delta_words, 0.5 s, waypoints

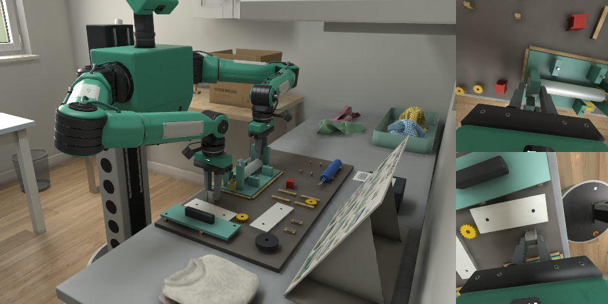R -42 497 982, -1 100 -1, -80 0 60, 22. L 120 463 1208, 0 100 0, -51 0 -86, 32. Base. Camera 546, 0 36 93, 100 -1 0

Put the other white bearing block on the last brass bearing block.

R right 6 up 81 away 4 ccw 8 close 22 L right 7 up 58 near 1 cw 3
